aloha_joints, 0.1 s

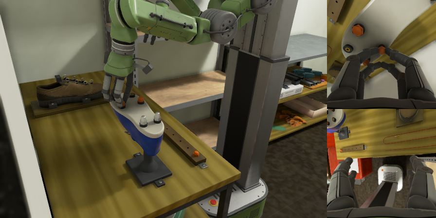R joints 15 -31 27 140 141 155 -151, 344 -163 268, 37 32 -87, 0 -94 -34, 126, tips 18 -74 147, 18 74 147, -18 74 147, -18 -74 147. L joints 3 30 20 57 144 124 0, 653 193 193, 13 -12 -98, 71 71 1, 11, tips 19 14 146, 18 -13 146, -18 -5 142, -18 5 143. Torso joints 823. Base. Camera 872 878 538, -43 -77 -47, -88 47 2
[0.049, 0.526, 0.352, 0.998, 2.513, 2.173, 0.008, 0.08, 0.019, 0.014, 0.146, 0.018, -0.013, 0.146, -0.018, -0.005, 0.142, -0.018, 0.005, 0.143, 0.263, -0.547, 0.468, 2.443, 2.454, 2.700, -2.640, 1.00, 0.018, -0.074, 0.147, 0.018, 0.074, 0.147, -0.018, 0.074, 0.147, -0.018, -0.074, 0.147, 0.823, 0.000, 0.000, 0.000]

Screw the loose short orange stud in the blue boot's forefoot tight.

[0.059, 0.558, 0.385, 0.894, 2.521, 2.224, -0.506, 0.00, 0.019, -0.008, 0.135, 0.018, 0.018, 0.128, -0.018, 0.015, 0.131, -0.018, -0.016, 0.130, 0.264, -0.547, 0.468, 2.442, 2.454, 2.700, -2.640, 1.00, 0.018, -0.074, 0.147, 0.018, 0.074, 0.147, -0.018, 0.074, 0.147, -0.018, -0.074, 0.147, 0.823, 0.000, 0.000, 0.000]
